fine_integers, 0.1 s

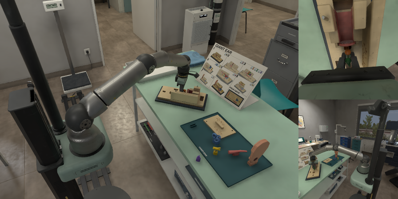R 700 237 63, 0 0 -100, -70 -72 1, 16. Base. Camera 48 -720 920, 31 71 -63, 91 -42 -2
69972,23658,6251,29066,-11771,-38,1578,0,0,0

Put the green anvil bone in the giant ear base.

69980,23666,5854,29066,-11776,-37,44,-2,-1,1
